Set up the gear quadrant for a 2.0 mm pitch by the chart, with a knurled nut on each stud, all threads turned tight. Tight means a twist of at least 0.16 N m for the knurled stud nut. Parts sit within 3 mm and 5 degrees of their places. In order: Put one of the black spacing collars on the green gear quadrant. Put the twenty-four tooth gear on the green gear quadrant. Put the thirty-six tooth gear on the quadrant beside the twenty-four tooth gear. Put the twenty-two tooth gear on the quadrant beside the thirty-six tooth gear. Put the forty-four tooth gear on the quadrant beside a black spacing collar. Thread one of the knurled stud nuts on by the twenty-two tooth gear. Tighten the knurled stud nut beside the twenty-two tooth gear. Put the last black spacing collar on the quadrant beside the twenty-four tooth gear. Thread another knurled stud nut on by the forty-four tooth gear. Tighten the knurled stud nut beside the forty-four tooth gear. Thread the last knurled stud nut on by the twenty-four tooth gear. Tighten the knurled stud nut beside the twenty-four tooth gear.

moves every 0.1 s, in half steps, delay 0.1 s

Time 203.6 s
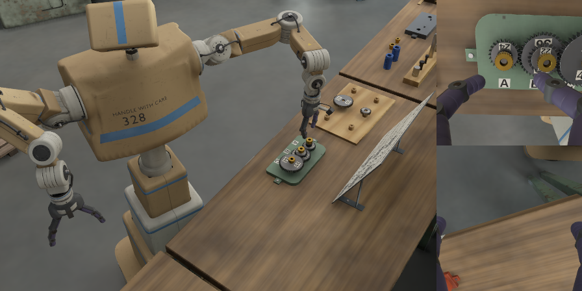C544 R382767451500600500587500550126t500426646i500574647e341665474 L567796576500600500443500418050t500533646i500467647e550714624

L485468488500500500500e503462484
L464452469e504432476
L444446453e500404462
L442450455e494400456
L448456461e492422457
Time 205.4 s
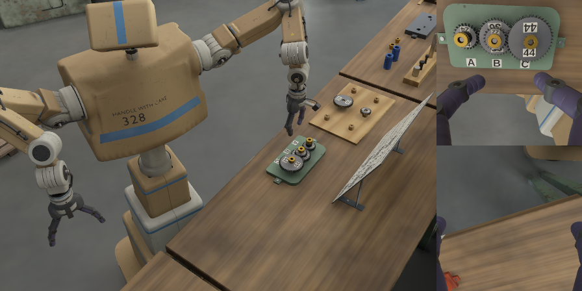C544 R382767451500600500587500550126t500426646i500574647e341665474 L552780563500600500443500418050t500534646i500467647e549687612

done
